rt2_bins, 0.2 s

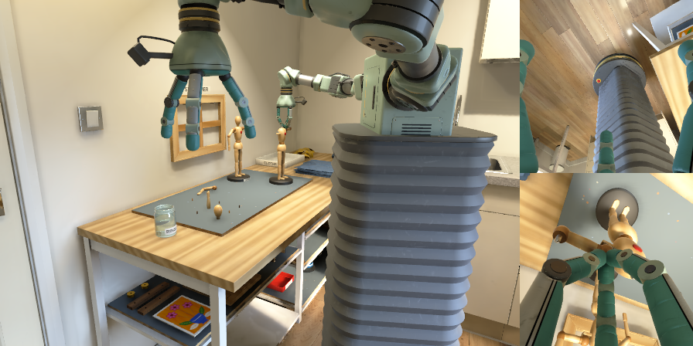R 363 -709 301, 0 0 -100, 44 90 0, 0, tips 0 -8 147, 6 3 148, -8 4 148. L 455 472 407, 0 1 -100, 91 -42 -1, 142, tips 0 82 147, 71 -41 147, -71 -41 147. Base. Camera 310 989 475, 10 -96 -24, -99 -11 0

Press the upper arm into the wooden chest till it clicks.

0 128 129 123 128 128 128 255 128 130 127 124 126 126 131 126 126 128 129 128 128 128 128 0 128 128 128 128 128 128 128 128 128 128 128 128
